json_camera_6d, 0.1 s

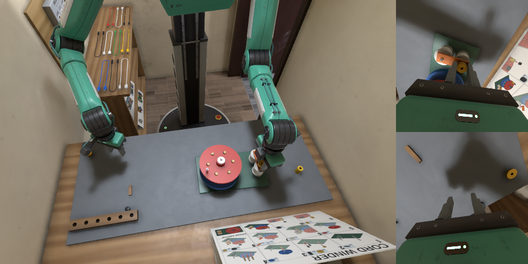R -329 77 876, 0 56 83, -95 -25 17, 44. L 239 116 803, 0 55 83, 27 80 -53, 25. Base. Camera 851, 0 -56 -83
{"right": {"position": [-0.329, 0.077, 0.876], "rotation": [-0.307, 0.791, -0.529, -0.952, -0.253, 0.174], "gripper": 0.044}, "left": {"position": [0.239, 0.116, 0.803], "rotation": [0.962, -0.224, 0.153, 0.271, 0.804, -0.530], "gripper": 0.025}, "base": [0.000, 0.000, 0.000]}

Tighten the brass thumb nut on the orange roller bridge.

{"right": {"position": [-0.329, 0.077, 0.876], "rotation": [-0.307, 0.791, -0.530, -0.952, -0.254, 0.173], "gripper": 0.044}, "left": {"position": [0.239, 0.116, 0.803], "rotation": [1.000, -0.017, 0.009, 0.019, 0.832, -0.554], "gripper": 0.022}, "base": [0.000, 0.000, 0.000]}
